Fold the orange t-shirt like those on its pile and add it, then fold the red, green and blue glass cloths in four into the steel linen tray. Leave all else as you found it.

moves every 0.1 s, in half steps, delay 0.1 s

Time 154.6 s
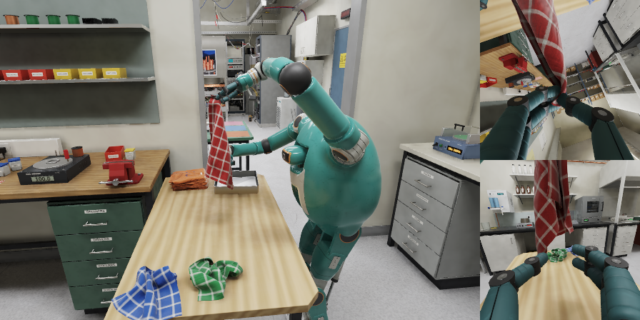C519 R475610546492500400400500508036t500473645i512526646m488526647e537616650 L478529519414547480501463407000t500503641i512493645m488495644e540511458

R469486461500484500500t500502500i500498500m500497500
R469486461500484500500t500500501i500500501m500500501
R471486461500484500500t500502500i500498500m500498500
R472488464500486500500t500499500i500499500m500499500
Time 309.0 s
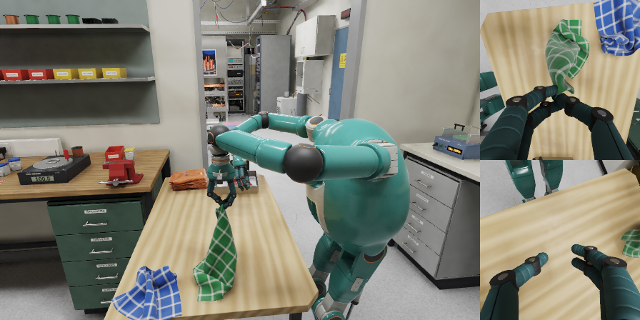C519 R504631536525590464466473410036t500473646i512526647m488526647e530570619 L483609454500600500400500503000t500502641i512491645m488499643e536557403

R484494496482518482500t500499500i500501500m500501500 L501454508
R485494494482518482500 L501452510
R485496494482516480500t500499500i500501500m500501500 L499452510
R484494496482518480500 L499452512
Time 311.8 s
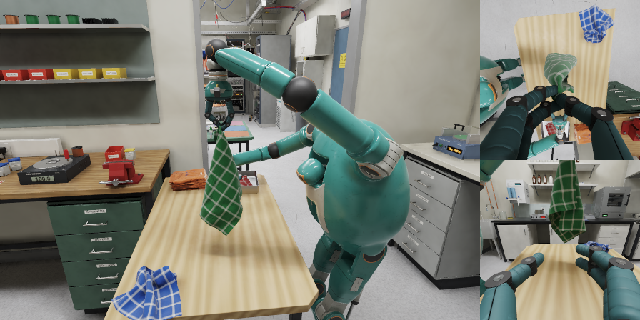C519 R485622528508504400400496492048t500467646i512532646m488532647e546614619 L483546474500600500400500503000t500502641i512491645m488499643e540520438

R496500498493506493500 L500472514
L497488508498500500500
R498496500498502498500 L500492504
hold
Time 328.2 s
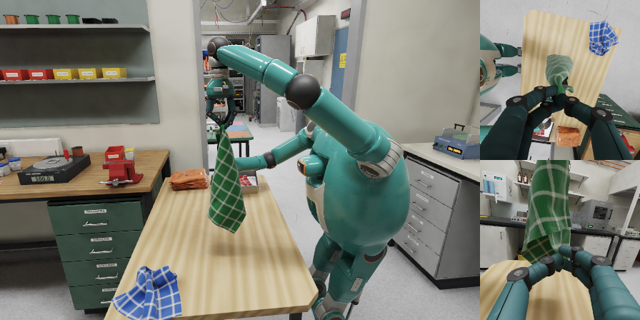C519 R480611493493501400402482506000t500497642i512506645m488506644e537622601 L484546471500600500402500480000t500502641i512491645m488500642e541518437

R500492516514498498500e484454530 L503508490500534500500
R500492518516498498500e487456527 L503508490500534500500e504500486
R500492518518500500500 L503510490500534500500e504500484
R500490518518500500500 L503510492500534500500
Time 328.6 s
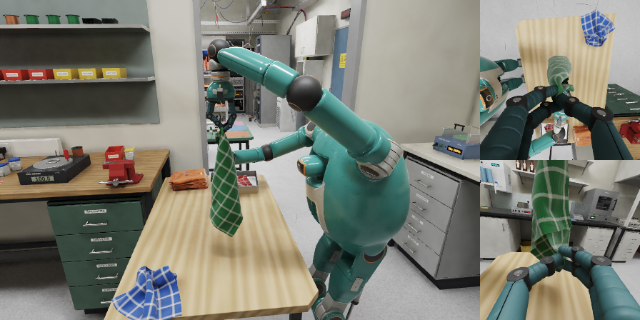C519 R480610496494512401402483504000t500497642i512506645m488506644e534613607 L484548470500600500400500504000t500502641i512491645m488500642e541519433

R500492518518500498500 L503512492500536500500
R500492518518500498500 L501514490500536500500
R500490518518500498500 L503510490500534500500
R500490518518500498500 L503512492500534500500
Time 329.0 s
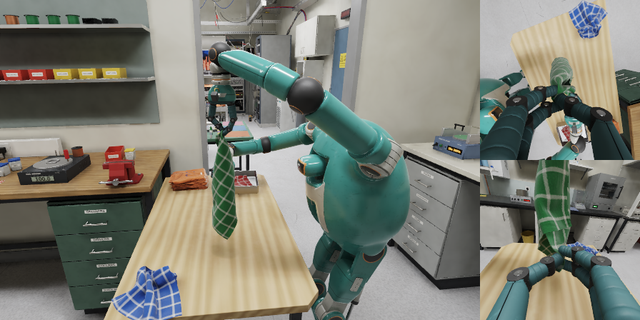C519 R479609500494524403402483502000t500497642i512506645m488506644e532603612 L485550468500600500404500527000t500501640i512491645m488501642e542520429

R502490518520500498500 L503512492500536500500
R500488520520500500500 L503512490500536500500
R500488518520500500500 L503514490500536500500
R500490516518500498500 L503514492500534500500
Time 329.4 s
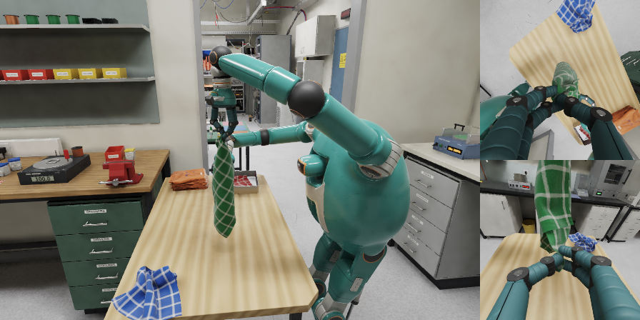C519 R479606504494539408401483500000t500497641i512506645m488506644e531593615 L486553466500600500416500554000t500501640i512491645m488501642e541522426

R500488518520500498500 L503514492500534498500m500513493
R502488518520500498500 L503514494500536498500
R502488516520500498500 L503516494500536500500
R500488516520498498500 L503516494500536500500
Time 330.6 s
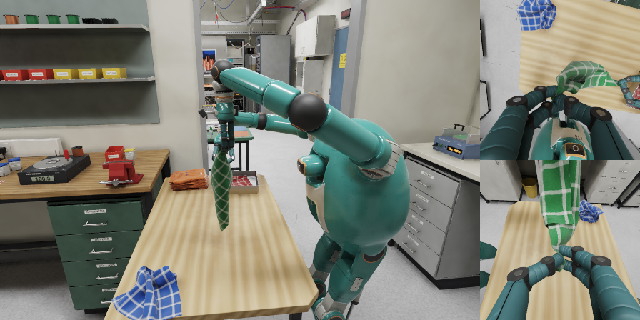C519 R480599515496575434401488493000t500498641i512506645m488506644e526571613 L487563462500600500480500598000t500501640i512491645m488501642e540529417

R503486512518500500500 L502516496500534500500
R503488512518500498500 L502516496500534500500
R501486510518500498500 L502516498500536500500
R501486510520500498500 L502518498500536500500
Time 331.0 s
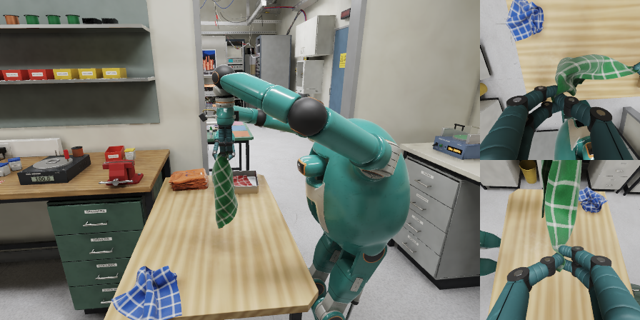C519 R480597518497583445401490491000t500498641i512506645m488506644e524565611 L488567461500600500506500600000t500501640i512491645m488501642e540531414

R501488510520500498500 L502518498500534500500
R501486508518500498500e492470481 L502516498500534500500
R501486508516500498500 L502516500502534500500
R501486508518500500500 L502516500502536500500
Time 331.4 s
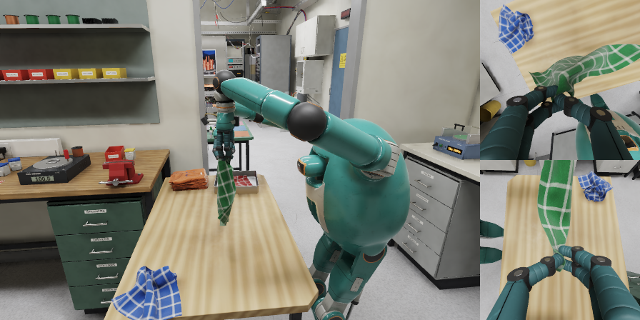C519 R480594520498590457401492490000t500498641i512506645m488506644e522560607 L488570461500600500531500595000t500501640i512492645m488501642e539534413

R501488508518500500500 L502516498500534500500
R501488508516500500500 L500516498500534500500
R501488508516500498500 L502516500500534500500
R501488506516500498500 L502516502500534500500
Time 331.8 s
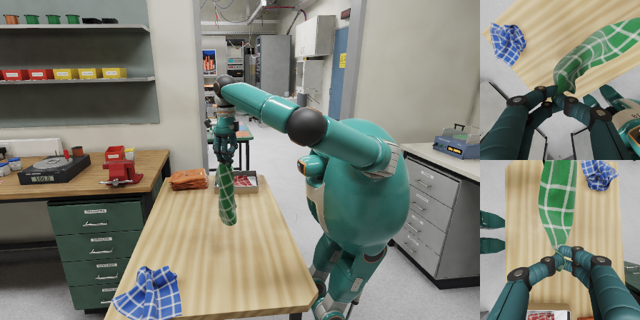C519 R481591523498595468401494489000t500498641i512506645m488506644e521555603 L489574461500600500555500584000t500500640i512492645m488501642e539537411

R501486506516500500500 L502514500500532500500
R501490506516500500500 L502514500500532500500
R501490506514500500500 L502514500500532500500
R502490504512500499500 L500514500500532500500e500504496
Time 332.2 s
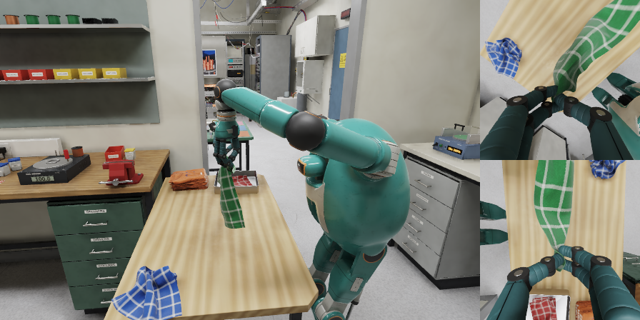C519 R481589524498598478401496488000t500498641i512506645m488506644e519552598 L489577461500600500571500570000t500500640i512492645m488501642e538539410

R502490504512500499500 L500512502500532500500
R502490504514500500500 L502510502502532500500
R501490506512500499500 L502512500502532500500
R502492504510500499500 L500512498500530502500
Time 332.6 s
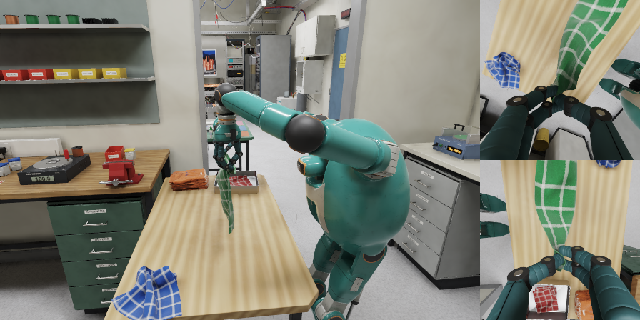C519 R481587525499599488401498488000t500498641i512506645m488506644e518549595 L489580461500600500587499549000t500500640i512492645m488501642e538540409

R502492504510500499500 L500510500500530500500
R500494504510500499500 L502508500500530500500
R500494504510500499500 L502508500500530500500
R502494504508500499500 L500508498500530500500
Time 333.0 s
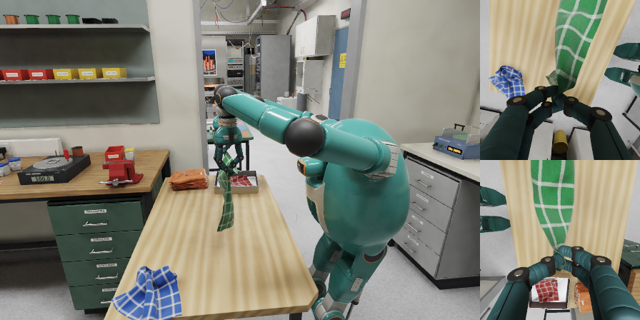C519 R481585527500600496401499488000t500498641i512506645m488506644e518547592 L489582461500600500596500528000t500500640i512492645m488501642e538543408

R502494504506500499500 L500508498500528500500
R500496504504500500500 L500506500500516500500
L500502500
hold
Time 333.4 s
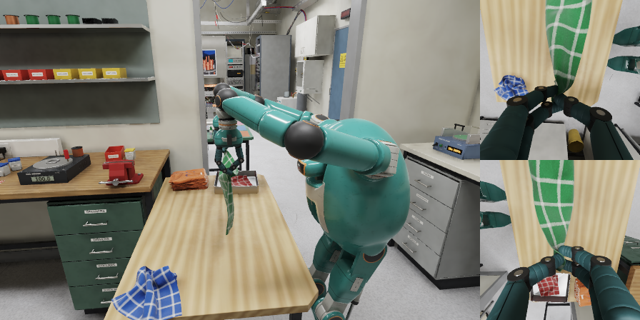C519 R481584527500600500401500488000t500498641i512506645m488506644e517546590 L489583461500600500599500513000t500500640i512492645m488501642e537544408

hold
hold
hold
hold
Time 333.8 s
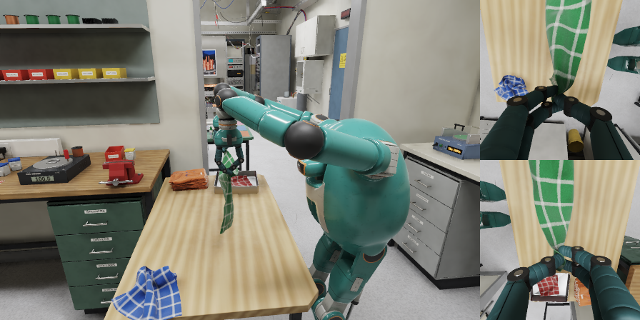C519 R481584528500600500401500488000t500498641i512506645m488506644e517546590 L489583461500600500599500513000t500500640i512492645m488501642e537544408

hold
hold
hold
hold
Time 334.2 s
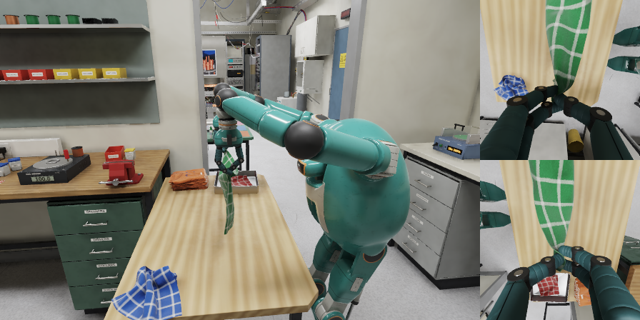C519 R481584528500600500401500488000t500498641i512506645m488506644e517546590 L489583461500600500599500513000t500500640i512492645m488501642e537544408

hold
hold
hold
hold
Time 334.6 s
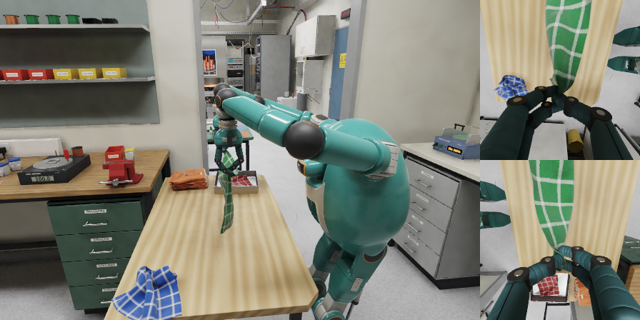C519 R481584528500600500401500488000t500498641i512506645m488506644e517546590 L489583461500600500599500513000t500500640i512492645m488501642e537544408

hold
hold
hold
B496498500
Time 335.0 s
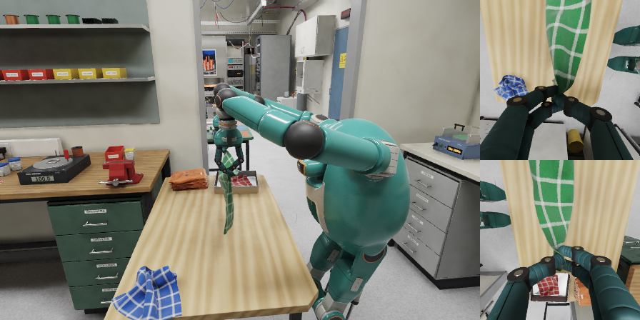C519 R481584528500600500401500488000t500498641i512506645m488506644e517546590 L489583461500600500599500513000t500500640i512492645m488501642e537544408

B486496500
B474493500
R510496503500500500500 B463489501
B454486501
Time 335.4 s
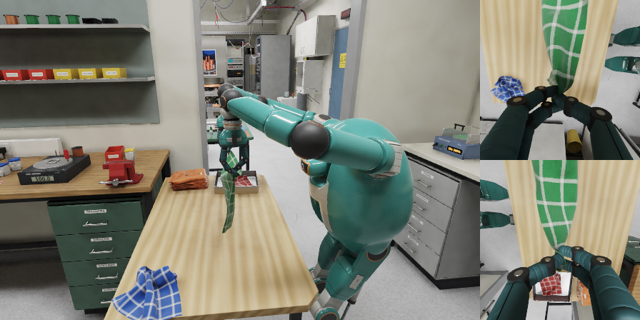C519 R485585529500600500401500488000t500498641i512506645m488506644e522546592 L493584463501600500599499513000t500500640i512492645m488501642e542544410

B447484501
B441482500
B437481501
B436481501
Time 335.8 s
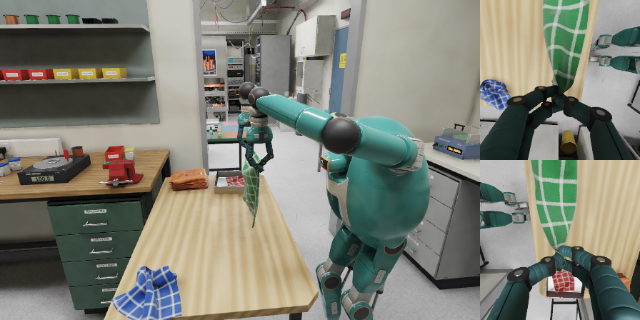C519 R510585540500600500401500487000t500498641i512506645m488506644e543546601 L518584473501600500599499513000t500500640i512492645m488501642e564544419

B437482501
B440482501
B447484501
B454486501
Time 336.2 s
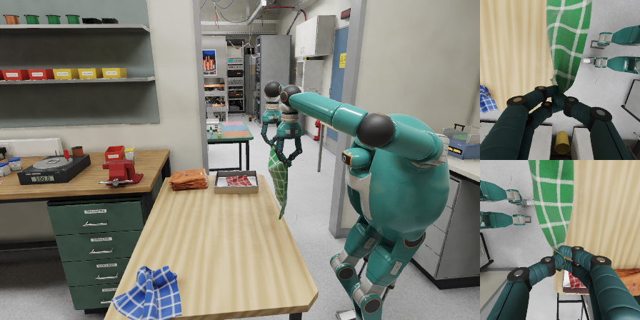C519 R536584551500600500401500487000t500498641i512506645m488506644e569546612 L545583484500600500599500513000t500500640i512492645m488501642e590544430

B463489500
B473492500
B485496500
hold
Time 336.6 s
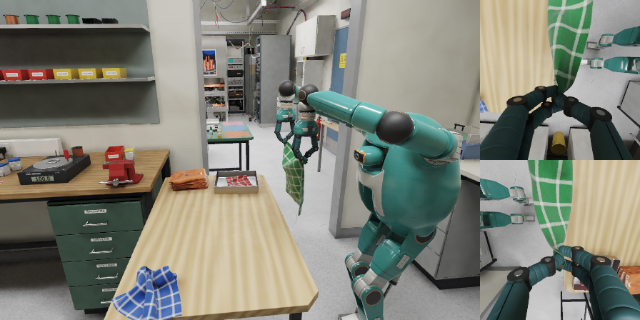C519 R551584557500600500401500487000t500498641i512506645m488506644e585546619 L559583491500600500599500513000t500500640i512492645m488501642e606544437

hold
hold
hold
hold
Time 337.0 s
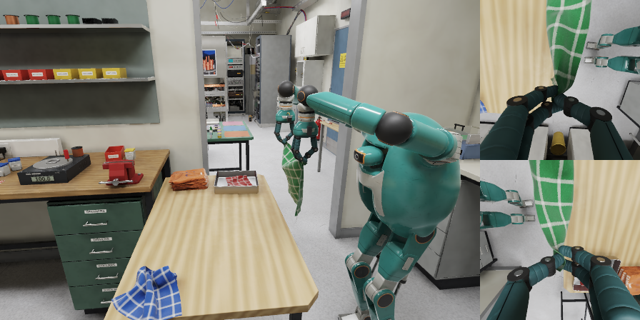C519 R549585556500600500401500487000t500498641i512506645m488506644e586546619 L558584490500600500599500514000t500500640i512492645m488501642e607544437

hold
hold
hold
hold
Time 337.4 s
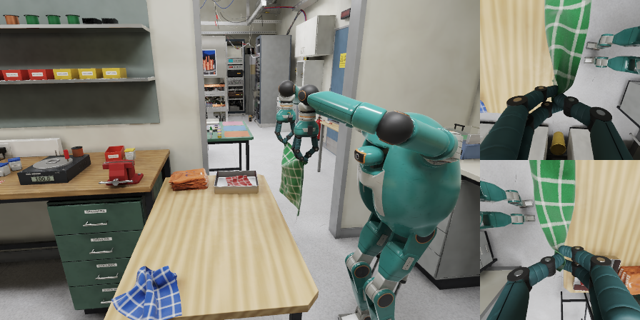C519 R550584557500600500401500487000t500498641i512506645m488506644e586546619 L559583490500600500599500513000t500500640i512492645m488501642e607544437

hold
hold
R508518503 L508520497
R515536506 L517542496
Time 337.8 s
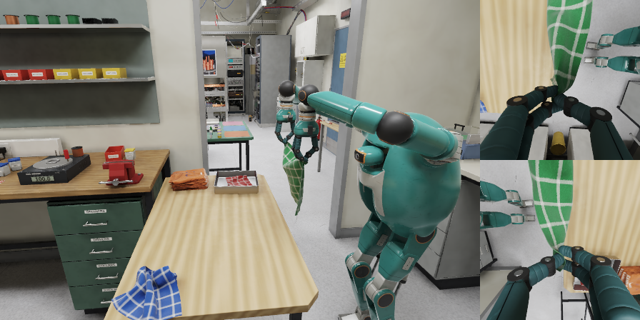C519 R550584557500600500401500487000t500498641i512506645m488506644e586546619 L559583490500600500599500513000t500500640i512492645m488501642e607544437

R517544506 L521552495
R518542504 L521550497
R515546506 L519552496
R512546503 L514552498
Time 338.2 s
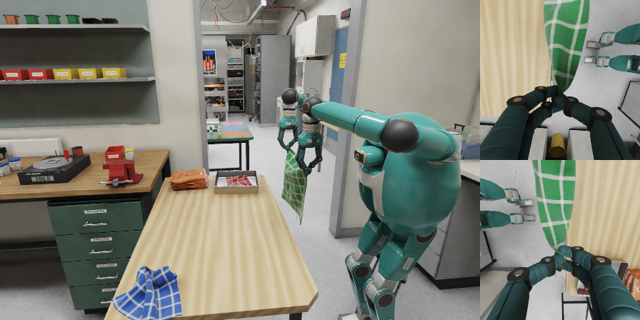C519 R554594558500600500401500487000t500498641i512506645m488506644e586550623 L563594489500600500599500513000t500500640i512492645m488501642e608549433

R510548503 L510552499
R508550501 L508554499
R506552501 L506554499
R506552501 L506556501
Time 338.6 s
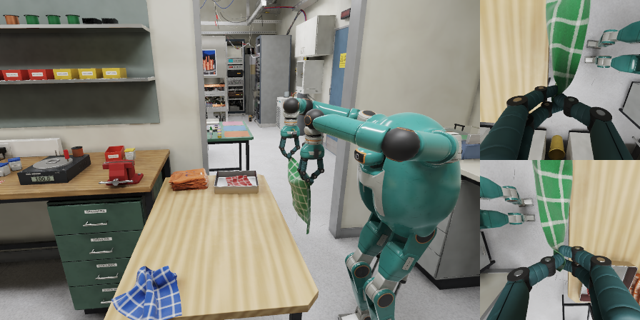C519 R556604558500600500401500487000t500498641i512506645m488506644e586554626 L565606489500600500599500514000t500500640i512492645m488501642e609554430

R504552501 L506556501
R504556501e499520506 L506556501
R504558501 L506558501
R504558501 L504558501e501522496
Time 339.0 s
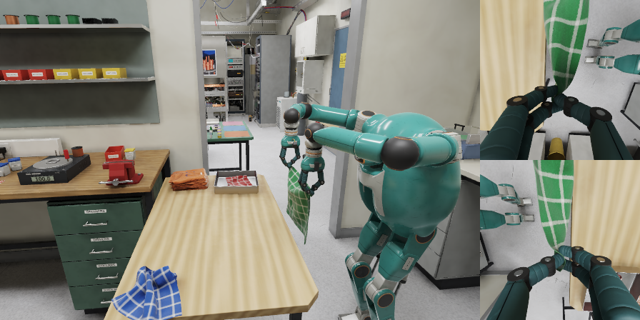C519 R557616559500600500401500487000t500498641i512506645m488506644e586560627 L566618489500600500599500514000t500500640i512492645m488501642e608560428

R502558500 L504558501e500522498
R502560500 L504558501e498526498
R504562501 L504560501e498530498
R502564500 L502562500
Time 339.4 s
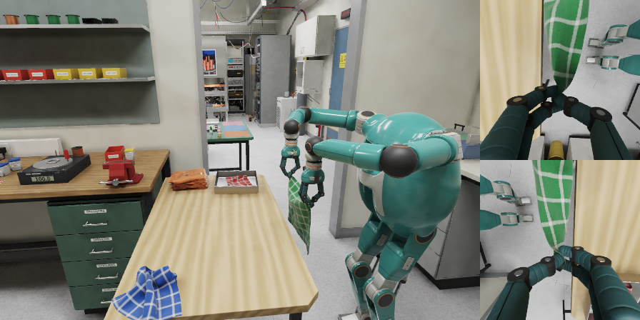C519 R558629559500600500401500487000t500498641i512506645m488506644e585565628 L567631489500600500599500513000t500500640i512492645m488501642e608565428

R500564500 L500560502
R500564502 L502560500
R500538500 L500536500
L500512500
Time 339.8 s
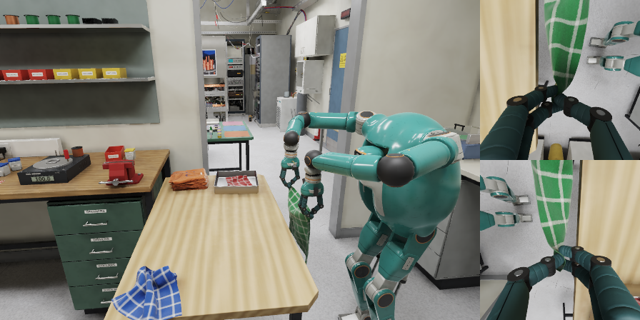C519 R558642559501600500401500487000t500498641i512506645m488506644e585573628 L568643489501600499599500513000t500500640i512492645m488501642e608572429

hold
hold
hold
E500503
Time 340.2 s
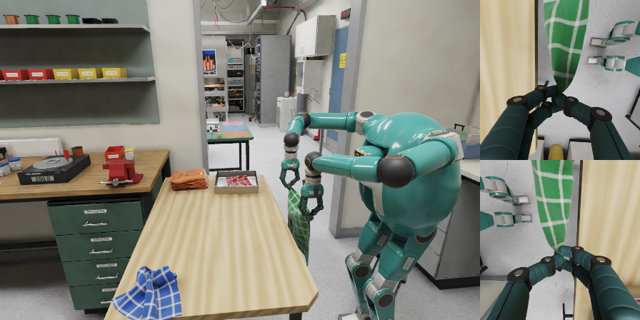C519 R558642559500600500401500487000t500498641i512506645m488506644e585573628 L568644489500600500599500513000t500500640i512492645m488501642e608573429

E500521
E500551
E500583
E500602
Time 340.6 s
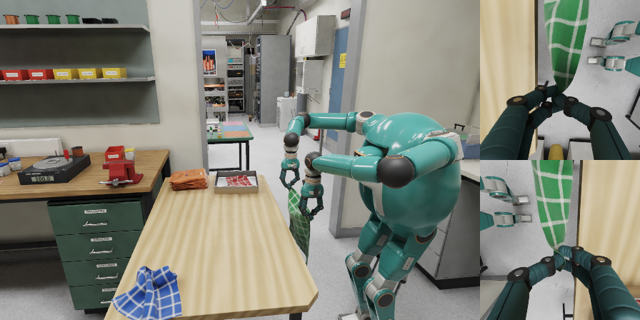C519 R558642559500600500401500487000t500498641i512506645m488506644e585573628 L568644489500600500599500513000t500500640i512492645m488501642e608573429

E500603
E500584
hold
hold
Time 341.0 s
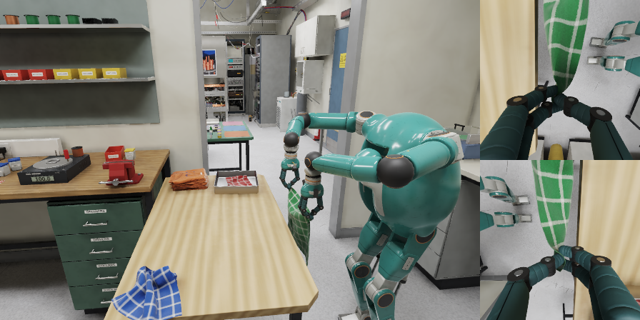C519 R558642559500600500401500487000t500498641i512506645m488506644e585573628 L568644489500600500599500513000t500500640i512492645m488501642e608573429

hold
hold
hold
hold
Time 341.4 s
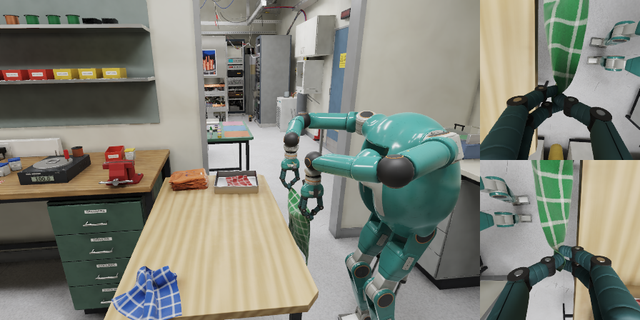C519 R558642559500600500401500487000t500498641i512506645m488506644e585573628 L568644489500600500599500513000t500500640i512492645m488501642e608573429

hold
R488502498 L488502498
R476504499 L476502495
R464504497 L467502494
R458504497 L461502493
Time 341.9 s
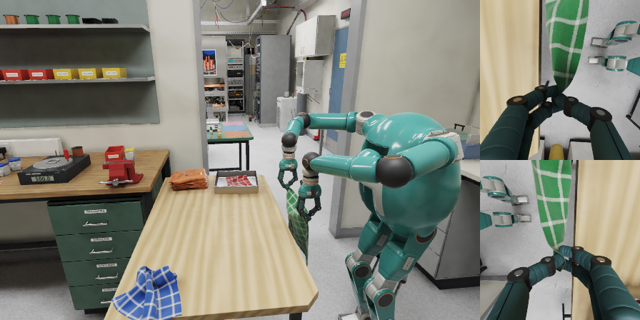C519 R556643559500600500401500487000t500498641i512506645m488506644e585574627 L565644489500600500599500513000t500500640i512492645m488501642e607574429

R450504496 L455504492
R448506495 L451504492
R446506495 L449504490
R446504495 L451504490
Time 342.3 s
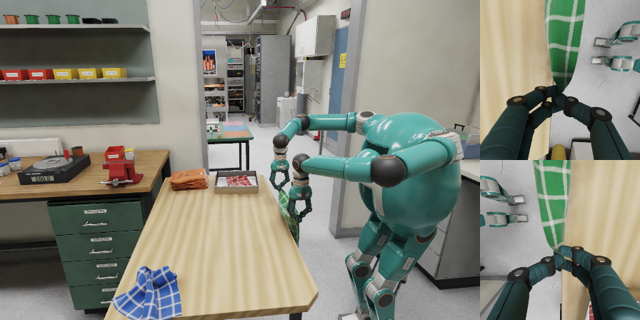C519 R546644558501600500401501487000t500498641i512506645m488506644e583575622 L556645487501600500599499514000t500500640i512492645m488501642e605575433

R450504496 L453504492
R454504496e490498468 L457504493
R462504497 L465502494
R470502498 L472502495
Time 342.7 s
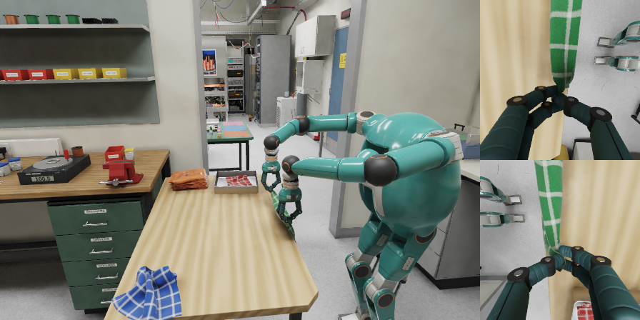C519 R534645557500600500401500487000t500498641i512506645m488506644e580576615 L545646485501600500599499513000t500500640i512492645m488501642e602576438

R484502498 L484500498
L494500499500500502500
R500500500 L500500500
hold
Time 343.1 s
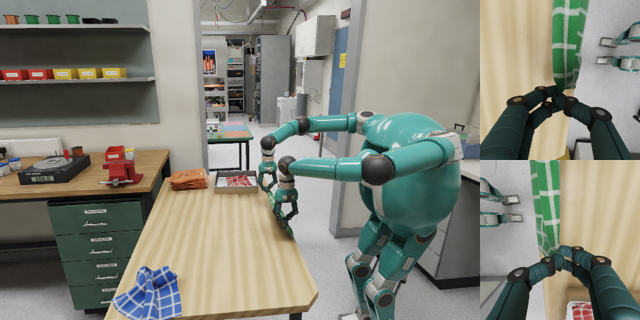C519 R531645557500600500401500487000t500498641i512506645m488506644e580576612 L542646484500600500599500513000t500500640i512492645m488501642e600577441

hold
hold
hold
B504500500
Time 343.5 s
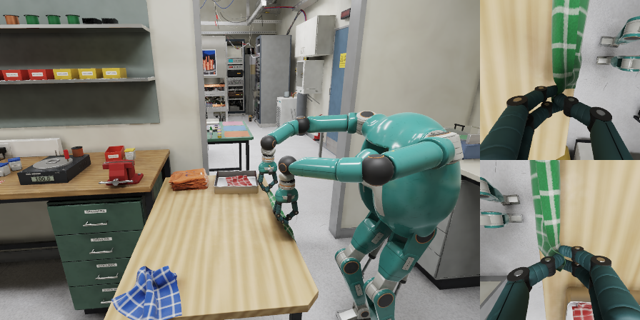C519 R531645557500600500401500487000t500498641i512506645m488506644e580576612 L542646484500600500599500513000t500500640i512492645m488501642e601577440

B513500500
B525500500
B538500500
B549500500
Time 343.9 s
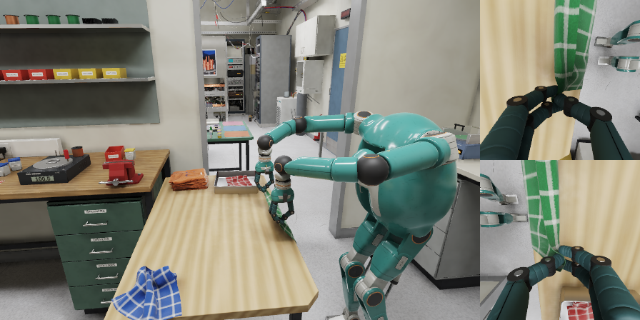C519 R525645556500600500401500487000t500498641i512506645m488506644e575576612 L536645484499600500599501513000t500500640i512492645m488501642e596577440

B556500501
B562501501
B565501500
B564500500
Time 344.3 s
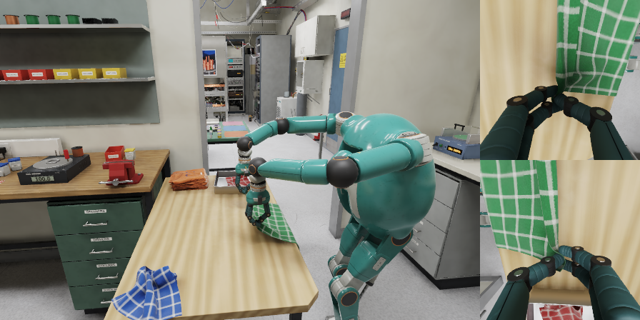C519 R500645552500600500401500486000t500498641i512506645m488506644e551577608 L511646480500600500599501514000t500500640i512492645m488501642e573577437

B562500501
B557500501
B549500500
B539500500
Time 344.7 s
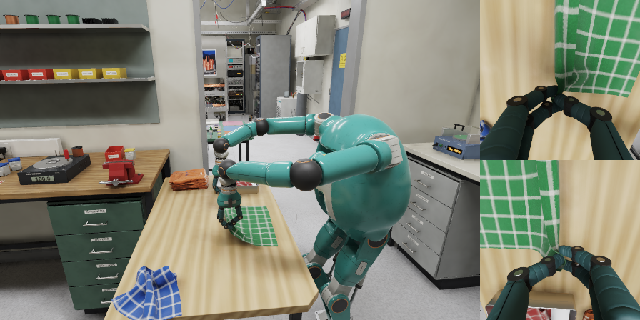C519 R473646549500600500401500486000t500498641i512506645m488506644e525576605 L484646476500600500599500514000t500500640i512492645m488501642e546577433

B527500500
B514500500
hold
L506496501
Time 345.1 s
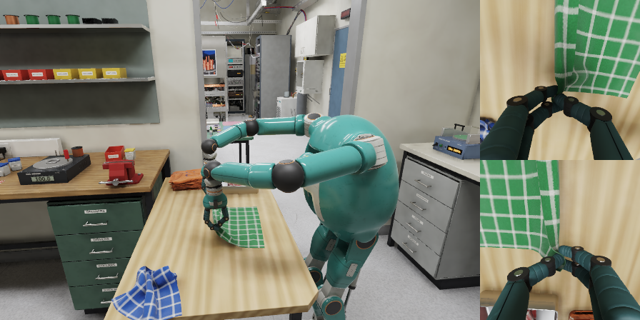C519 R463646547501600500401501486000t500498641i512506645m488506644e512577603 L474646475500600500599500514000t500500640i512492645m488501642e534577432

hold
hold
hold
hold
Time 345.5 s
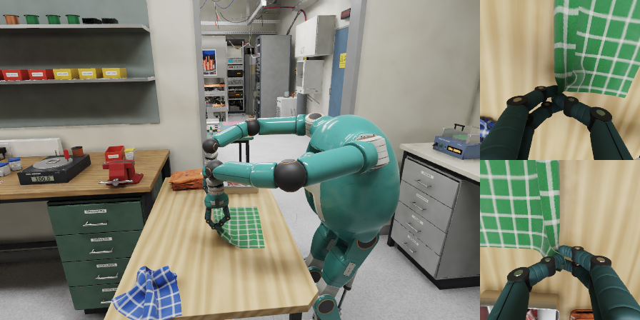C519 R464645547500600500401500486000t500498641i512506645m488506644e513576603 L475646475500600500599500514000t500500640i512492645m488501642e534577432

hold
hold
hold
hold
R518490502500502502500 L510488501500502502500
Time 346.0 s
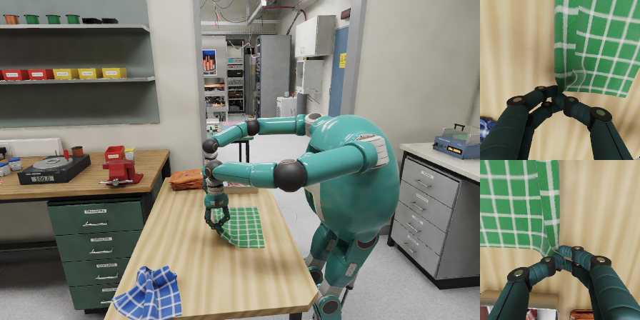C519 R464645548500600500401500486000t500498641i512506645m488506644e513576603 L475646475500600500599500514000t500500640i512492645m488501642e534577431

R538478505500504502500 L520474501500504502500
R544476506499506504500 L526470501500506502500
R542482503500506502500 L526478501500506502500
R542488503500506502500 L526484501502506502500
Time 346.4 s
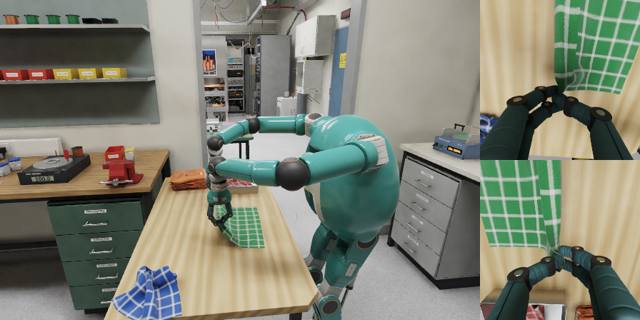C519 R469642548499600500401499488000t500498641i512506645m488506644e514574609 L478642475499600499599502512000t500500640i512492645m488501642e535574428

R542490503500504502500 L526488501502504502500
R540492503502506502500 L528492502500504502500
R540496503502506502500 L528494500499506504500
R538500503499504504500 L528498500
